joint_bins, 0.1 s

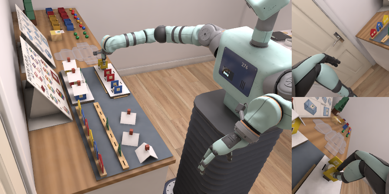R joints 28 69 -25 71 67 -108 132, 430 -653 82, -1 -8 -100, -12 -99 8, 0, tips 13 33 104, 14 44 105, 5 37 55. L joints 69 104 -56 133 98 -74 77, 405 315 285, 0 0 -100, -100 0 0, 81, tips 13 10 103, 18 -89 104, 3 -90 105. Torso joints 318. Base. Camera 813 634 849, -37 -70 -60, -91 41 8

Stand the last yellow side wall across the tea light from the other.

128 127 128 127 127 129 128 0 128 128 128 128 128 128 128 128 128 128 128 128 128 128 128 128 255 128 128 128 128 128 128 128 128 128 128 128 128 128
